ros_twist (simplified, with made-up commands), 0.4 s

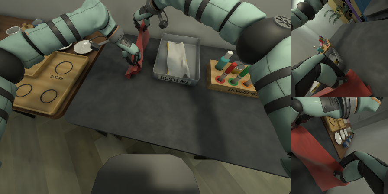R 703 12 145, 36 -9 -93, 22 97 0, 0, tips 14 37 102, 18 47 104, 3 49 104. L 552 53 88, 1 -5 -100, 23 97 -5, 0, tips 12 -28 104, 14 -41 105, 3 -38 105. Base. Head 0 49. Camera 184 0 466, 47 0 -88, 0 -100 0

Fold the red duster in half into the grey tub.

right_twist: {linear: {x: 0.002, y: -0.002, z: 0.000}, angular: {x: 0.00, y: 0.00, z: 0.00}}
right_gripper: {position: 0.000}
right_thumb: {thumb_x: 0.000, thumb_y: 0.000, thumb_z: 0.000}
right_index: {index_x: 0.000, index_y: 0.000, index_z: 0.000}
right_middle: {middle_x: 0.000, middle_y: 0.000, middle_z: 0.000}
left_twist: {linear: {x: 0.002, y: -0.003, z: 0.000}, angular: {x: 0.00, y: 0.00, z: 0.00}}
left_gripper: {position: 0.000}
left_thumb: {thumb_x: 0.000, thumb_y: 0.000, thumb_z: 0.000}
left_index: {index_x: 0.000, index_y: 0.000, index_z: 0.000}
left_middle: {middle_x: 0.000, middle_y: 0.000, middle_z: 0.000}
cmd_vel: {linear: {x: 0.000, y: 0.000}, angular: {z: 0.000}}
head: {pan: 0.00, tilt: 0.00}
